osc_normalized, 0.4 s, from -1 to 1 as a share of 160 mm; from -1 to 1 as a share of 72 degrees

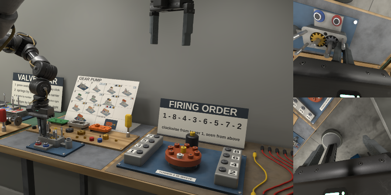R 497 -390 486, 0 0 -100, 0 -100 0, 110. L 363 300 54, 0 1 -100, -49 87 0, 7. Camera 36 -891 484, 60 77 -22, 79 -61 3

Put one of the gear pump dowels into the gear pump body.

[0.000, 0.000, 0.000, 0.000, 0.000, 0.000, -1.00, 0.000, 0.000, 0.024, 0.003, 0.000, 0.000, 0.60]
